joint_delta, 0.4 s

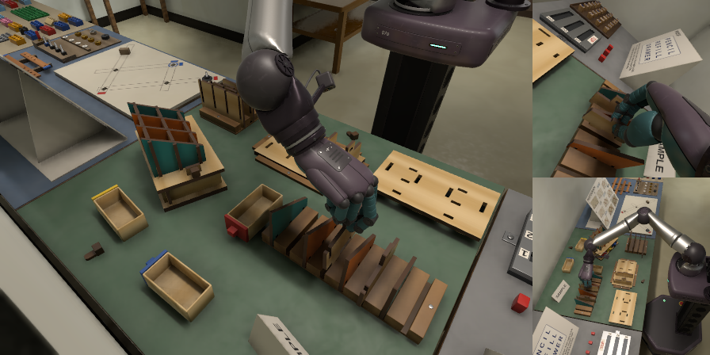R joints 35 84 72 74 -33 53 -76, 601 142 879, 0 15 -99, -1 99 15, 1, tips 14 40 124, 24 56 125, 6 56 125, -10 43 56, -22 42 51. Torso joints 711. Base. Camera 924 260 1277, -55 -47 -69, -64 77 -2

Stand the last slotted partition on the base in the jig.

R640449559616526541503499t501513496i499494498m500494497r500501500l500500500
